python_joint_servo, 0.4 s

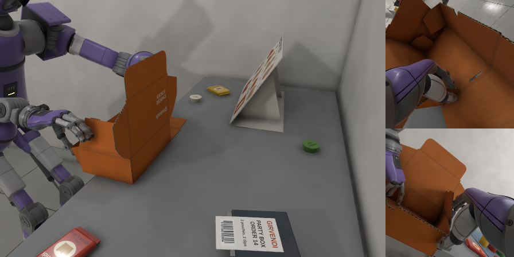R joints 31 15 -13 137 -8 -55 21, 522 -140 940, 69 5 -72, 72 5 70, 81, tips 15 -1 124, 19 94 126, 4 95 125, -12 95 122. L joints 91 27 -52 81 68 -80 -47, 603 96 866, 21 23 -95, -14 97 21, 0, tips 16 -35 126, 25 -48 120, 2 -44 85, -13 -121 117. Torso joints 375. Base. Camera 1082 -598 1336, -39 79 -47, 90 44 0
right.servo_j([0.533, 0.268, -0.226, 2.394, -0.132, -0.964, 0.362])
right.gripper.move(0.081)
right.move_thumb(0.015, -0.001, 0.124)
right.move_index(0.019, 0.094, 0.126)
right.move_middle(0.004, 0.095, 0.125)
right.move_ring(-0.012, 0.095, 0.122)
left.servo_j([1.581, 0.476, -0.911, 1.412, 1.179, -1.389, -0.820])
left.gripper.move(0.000)
left.move_thumb(0.016, -0.035, 0.126)
left.move_index(0.025, -0.048, 0.120)
left.move_middle(0.002, -0.044, 0.085)
left.move_ring(-0.013, -0.121, 0.117)
torso.move(0.375)
base.move(0.000, 0.000, 0.000)

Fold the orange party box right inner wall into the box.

right.servo_j([0.686, 0.525, -0.242, 2.283, 0.337, -0.874, 0.292])
right.gripper.move(0.079)
right.move_thumb(0.015, 0.000, 0.124)
right.move_index(0.022, 0.094, 0.125)
right.move_middle(0.004, 0.094, 0.125)
right.move_ring(-0.012, 0.094, 0.122)
left.servo_j([1.579, 0.459, -0.940, 1.373, 1.161, -1.398, -0.835])
left.move_thumb(0.021, -0.051, 0.122)
left.move_index(0.020, -0.039, 0.115)
left.move_middle(0.002, -0.044, 0.082)
left.move_ring(-0.023, -0.111, 0.123)
